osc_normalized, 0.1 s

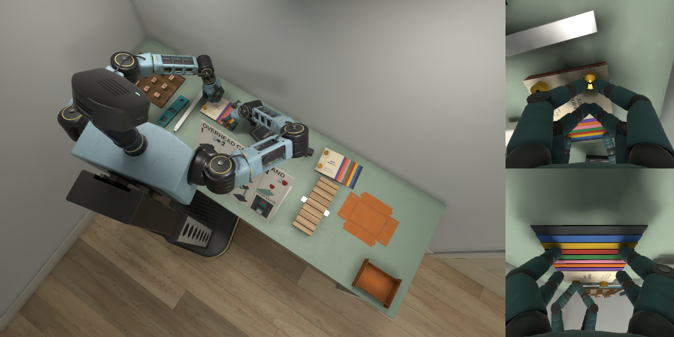R 453 -74 790, 13 57 -82, -98 21 0, 69, tips 18 -43 131, 19 43 131, -19 44 131, -19 -44 131. L 509 31 801, -4 -7 -100, 91 -41 0, 4, tips 19 10 128, 19 -10 128, -19 -5 130, -19 5 130. Base. Camera -109 -419 2009, 27 12 -95, 35 -94 -2

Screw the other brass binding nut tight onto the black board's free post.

[0.000, 0.000, 0.000, 0.000, 0.000, 0.000, -0.31, 0.000, 0.000, 0.000, 0.000, 0.000, 0.000, 0.000, 0.000, 0.000, 0.000, 0.000, 0.000, -0.009, 0.023, 0.000, -0.002, -0.001, -0.341, 1.00, 0.000, 0.000, 0.000, 0.000, 0.000, 0.000, 0.000, 0.000, 0.000, 0.000, 0.000, 0.000, 0.000, 0.000, 0.000]
